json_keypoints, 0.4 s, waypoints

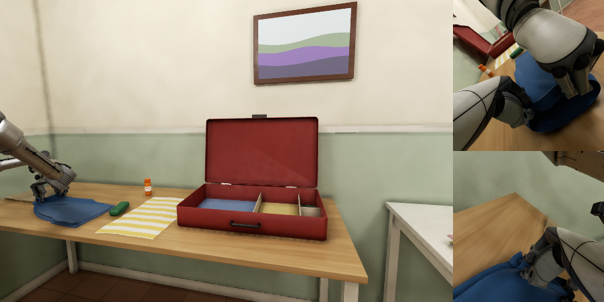R 544 201 49, -1 1 -100, 0 100 1, 1, tips 16 33 134, 25 49 134, 4 51 135, -11 52 131. L 663 200 48, 0 0 -100, 0 100 0, 1, tips 19 -51 132, 24 -68 135, 6 -67 135, -12 -64 131. Base. Camera -449 -1246 509, 95 29 -14, 28 -96 -2
{"right": {"points": [544.4, 199.9, 169.3, 543.7, 190.6, 49.1, 543.8, 212.0, 49.4], "thumb": [15.7, 32.7, 133.8], "index": [24.8, 49.2, 134.0], "middle": [4.5, 51.4, 135.4], "ring": [-11.5, 51.6, 131.2]}, "left": {"points": [663.4, 200.0, 168.4, 663.1, 210.5, 48.4, 663.1, 190.0, 48.4], "thumb": [18.8, -50.9, 131.7], "index": [24.1, -68.4, 135.1], "middle": [6.3, -67.0, 134.6], "ring": [-11.6, -64.2, 131.2]}, "base": [0.0, 0.0, 0.000]}

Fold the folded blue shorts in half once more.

{"right": {"points": [544.5, 205.9, 169.0, 543.7, 197.3, 48.9, 543.8, 217.3, 49.1], "thumb": [20.6, 70.2, 117.6], "index": [18.7, 30.7, 124.3], "middle": [5.3, 40.1, 129.4], "ring": [-11.5, 52.1, 131.0]}, "left": {"points": [663.3, 207.2, 168.7, 663.0, 217.4, 48.7, 663.0, 197.4, 48.7], "thumb": [21.8, -78.9, 115.7], "index": [21.9, -48.4, 127.7], "middle": [6.0, -57.6, 130.7], "ring": [-11.6, -64.1, 131.2]}}
